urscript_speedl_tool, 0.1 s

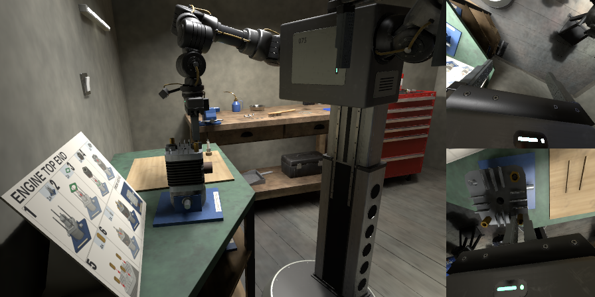R -93 200 788, 0 100 0, -21 0 98, 12. L 209 -2 357, 0 100 0, 51 0 -86, 110. Base. Camera 425, -1 30 95, 100 4 0

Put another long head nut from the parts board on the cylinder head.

speedl(in_tool([0.000, 0.000, 0.000, -0.01, 0.01, 2.10]), a=5) # right
rq_move(255) # right
speedl(in_tool([0.000, 0.000, 0.000, 0.00, 0.00, 0.00]), a=5) # left
rq_move(0) # left
set_base([0.000, 0.000, 0.00])
